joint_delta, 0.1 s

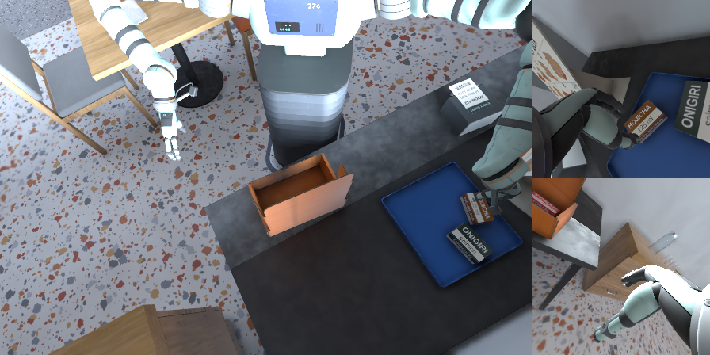R joints 88 104 -104 136 46 -45 90, 427 -333 913, 9 0 -100, 99 8 9, 81, tips 13 -10 103, 18 89 104, 4 90 105. L joints 102 81 -123 85 111 -85 153, 481 529 884, 3 -13 -99, 24 -96 13, 40, tips 13 -13 105, 18 -65 106, 4 -65 105. Torso joints 224. Base. Camera 804 96 1682, -35 -17 -92, -17 98 -12

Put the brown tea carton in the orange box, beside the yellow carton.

R500501500500499501499500t500500500m500500500 L479495505465503518482499t500500500i500500500m500500500 B500500500
